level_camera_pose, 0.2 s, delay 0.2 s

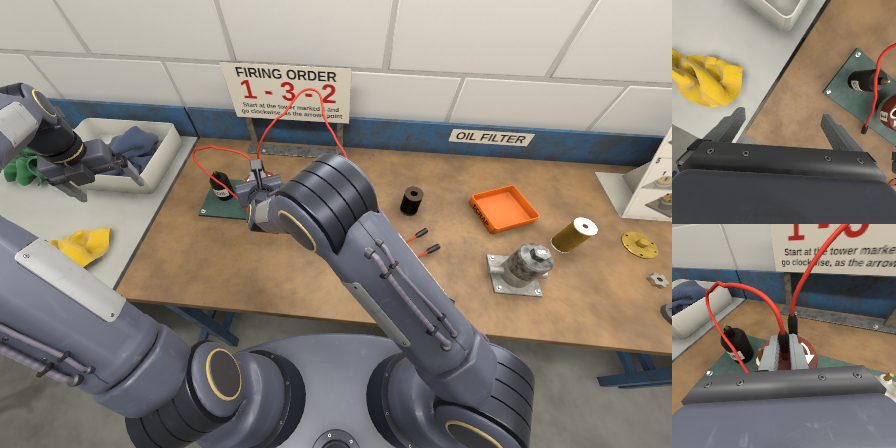R -217 573 543, -31 36 88, 94 1 33, 15. L -517 492 427, -6 99 14, 92 0 40, 110. Base. Head 0 56. Camera 701, 0 83 55, 100 0 0
R446643386469536588594501533015 L371623357494599514592500540110 B500500500 E500500

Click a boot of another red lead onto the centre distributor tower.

R445645386469540586594501533000
